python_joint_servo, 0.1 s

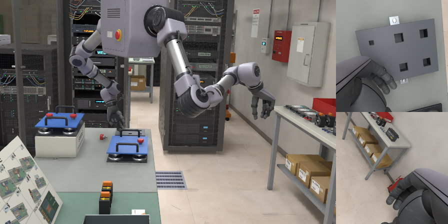R joints -10 38 126 26 -74 23, 429 -380 302, 0 0 -100, 100 0 0, 31, tips 15 24 125, 22 69 125, 5 69 125, -11 40 66, -27 37 59. L joints -35 50 87 90 -55 61, 182 433 83, 4 -92 -39, -12 -39 91, 46, tips 15 -16 125, 23 -77 126, 5 -77 125, -11 -40 66, -27 -38 59. Torso joints 739. Base. Camera -760 -1433 668, 54 81 -23, 83 -55 4
right.servo_j([-0.183, 0.667, 2.204, 0.453, -1.289, 0.395])
right.gripper.move(0.031)
right.move_thumb(0.015, 0.024, 0.125)
right.move_index(0.022, 0.069, 0.125)
right.move_middle(0.005, 0.069, 0.125)
right.move_ring(-0.011, 0.040, 0.066)
right.move_little(-0.027, 0.037, 0.059)
left.servo_j([-0.612, 0.878, 1.519, 1.574, -0.953, 1.069])
left.gripper.move(0.046)
left.move_thumb(0.015, -0.016, 0.125)
left.move_index(0.023, -0.077, 0.126)
left.move_middle(0.005, -0.077, 0.125)
left.move_ring(-0.011, -0.040, 0.066)
left.move_little(-0.027, -0.038, 0.059)
torso.move(0.739)
base.move(0.000, 0.000, 0.000)

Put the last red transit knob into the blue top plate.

right.move_index(0.022, 0.070, 0.125)
right.move_middle(0.005, 0.069, 0.126)
left.servo_j([-0.624, 0.887, 1.483, 1.647, -1.003, 1.242])
left.move_thumb(0.015, -0.017, 0.125)
left.move_index(0.024, -0.078, 0.125)
left.move_middle(0.005, -0.078, 0.125)
left.move_ring(-0.012, -0.040, 0.065)
